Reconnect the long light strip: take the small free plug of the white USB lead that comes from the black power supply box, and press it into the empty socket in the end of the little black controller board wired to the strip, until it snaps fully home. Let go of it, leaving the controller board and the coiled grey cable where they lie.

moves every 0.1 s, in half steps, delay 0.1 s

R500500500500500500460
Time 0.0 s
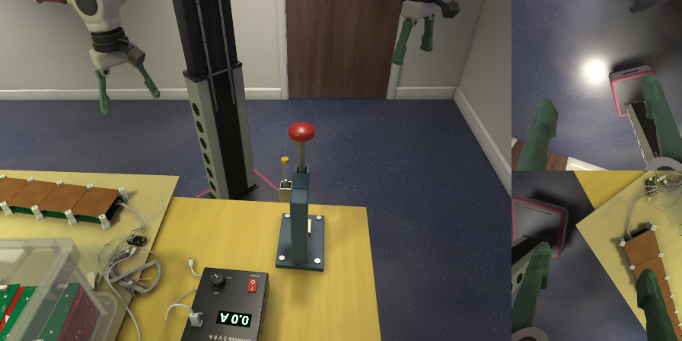C539 R426587421500600500419500442100e374522455 L592586455500600500419500442100e557550501

R502500493499502498460
R507502482496502495460
R514504465494506492500
R521506442490510487460
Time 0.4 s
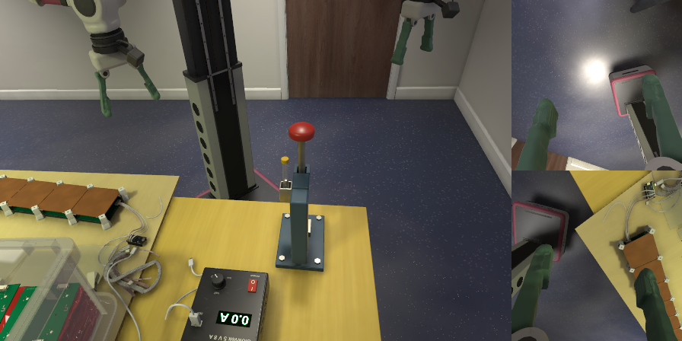C539 R428587417504600498417502444090e375526454 L592586455500600500419500442100e557550501

R528510411488514484460
R536512388486518481460
R540512377487520482463
R542512376489520488500
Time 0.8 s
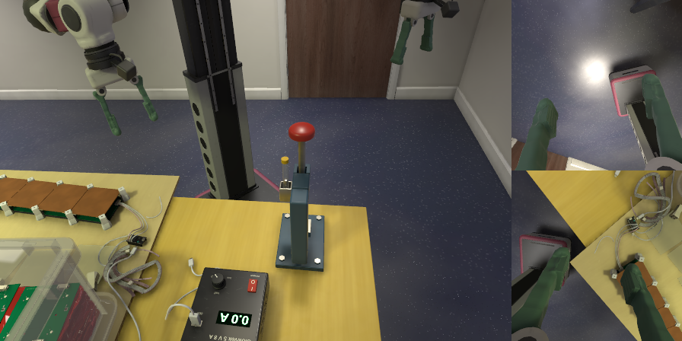C539 R435589395516598488412509454054e388546449 L592586455500600500419500442100e557550501

R543512385492520493500
R543512398496518498500
R541508414498516501500
R539504426502514506500
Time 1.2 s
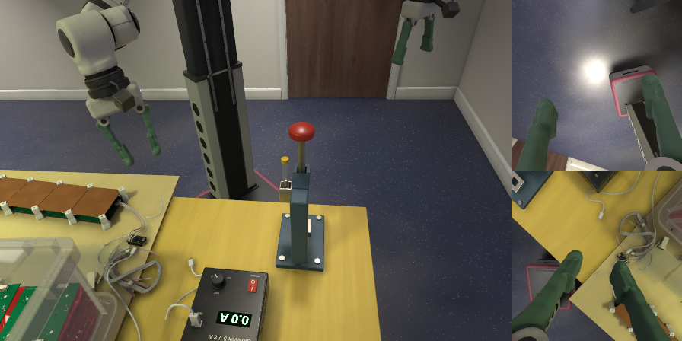C539 R445592372518597485407512466035e413554437 L593586455500600500419500442100e557550501

R536502438503510510500
R534498449502508513500
R526496461502506513500
R520494473501504512500
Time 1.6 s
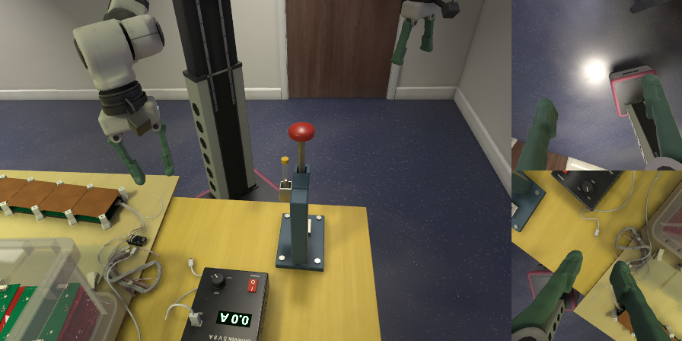C539 R453592361509599488404506472035e435547428 L593586454500600500419500442100e557550501

R511492484500502510500
R504494492499502508500
hold
hold
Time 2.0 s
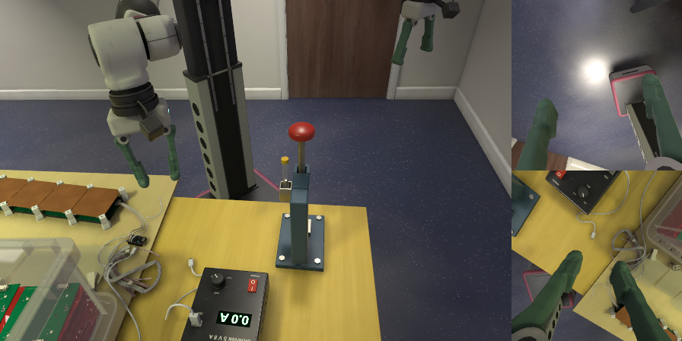C539 R454591359503599488404500473035e442543426 L592586455500600500419500442100e557550501

hold
R502500499
hold
R500504500e502504499 L501506502e500506500
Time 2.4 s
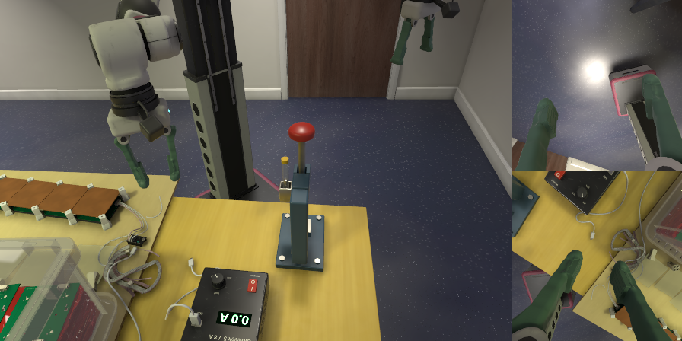C539 R455591359503599488404500473035e442543426 L592586455500600500419500442100e557550501

R498516501e502514499 L501516502e500518500
R498528501e502526499 L500528500e500530500
R500536500e502534499 L500538500e500538500
R500546500e503538500 L500546500e498542501
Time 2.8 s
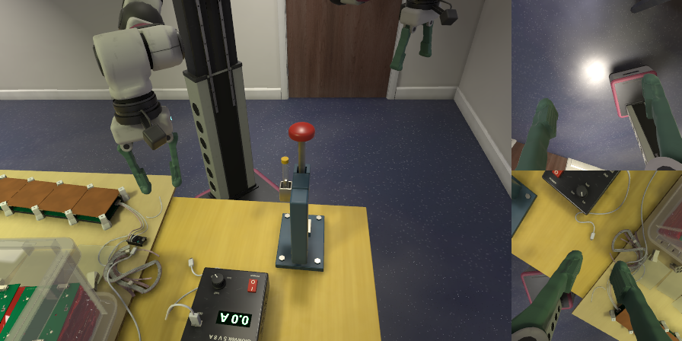C539 R454597359503599488404500473035e442548426 L592592455500600500419500442100e557555501

R500548500e504538499 L500548500e498542501
R500542500e502536499 L500542500e500540500
R500534500500500500500e502536499 L500534500e500538500
R500534500e500538500 L498534501e500538500
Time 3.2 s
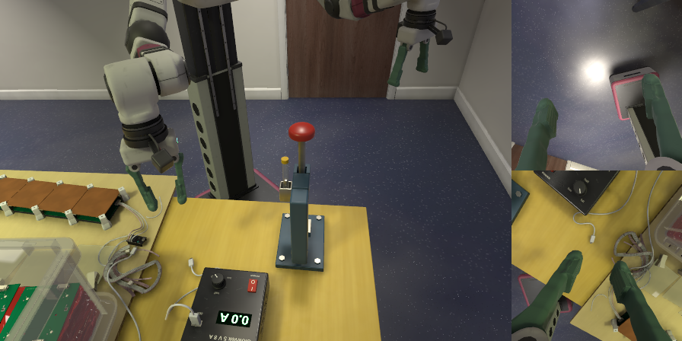C539 R455607359503599488404500473035e443557426 L592602455500600500419500442100e557564501

R500538500e500538500 L500538500e500540500
R500540500e500540500 L500542500e500540500
R500538500e500540500 L500538500e500540500
R500538500e500540500 L500538500e500540500
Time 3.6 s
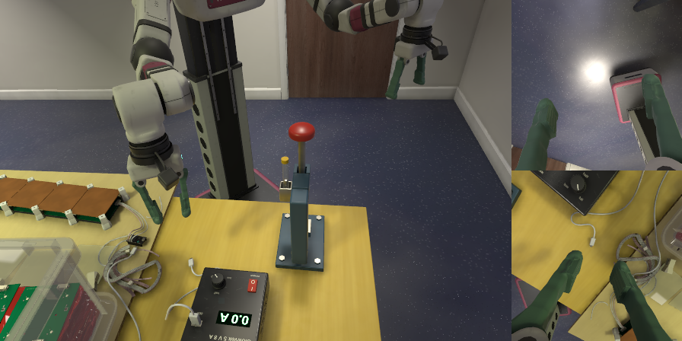C539 R455616358503599488404500473035e443566426 L592611455500600500419500442100e557573501

R498540501e500542500 L500540500e500540500
R498542501e500542500 L500542500e500542500
R500542500e500542500 L500540500e500542500
R500538500e500542500 L500538500e500542500
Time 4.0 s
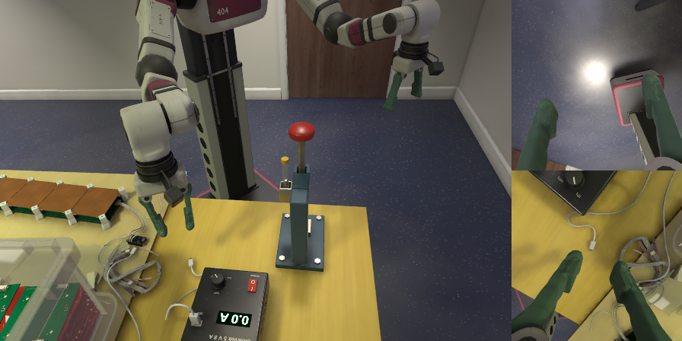C539 R454625359503599488404500473035e443575426 L592620455500600500419500442100e557582501

R500540500e500542500 L500540500e500542500
R500542500e500542500 L501544502e500542500
R501542502e500542500 L500542503e500542500
R501538502e500540500 L500538500e500540500
